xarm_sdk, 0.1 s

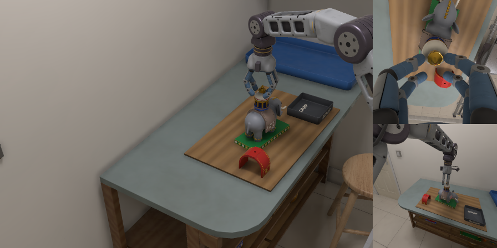R 899 -226 227, 0 0 -100, -99 -16 0, 30, tips 18 -23 146, 18 23 147, -18 23 147, -18 -22 147. Base. Camera 244 1106 1131, 49 -66 -58, -82 -57 -5
arm.set_servo_cartesian([898.5, -225.5, 227.2, -179.7, 0.0, -80.6])
arm.set_gripper_position(205)
arm.move_thumb(18.5, -23.2, 146.4)
arm.move_index(18.4, 23.1, 146.5)
arm.move_middle(-18.4, 22.6, 146.6)
arm.move_ring(-18.4, -22.4, 146.6)
base.move(0.0, 0.0, 0.0)

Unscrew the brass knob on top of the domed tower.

arm.set_servo_cartesian([903.9, -225.2, 226.2, -179.7, 0.0, -97.1])
arm.set_gripper_position(207)
arm.move_thumb(18.5, -23.6, 147.1)
arm.move_index(18.4, 23.1, 147.2)
arm.move_middle(-18.4, 22.9, 146.7)
arm.move_ring(-18.4, -22.7, 146.7)
base.move(0.0, 0.2, 0.0)
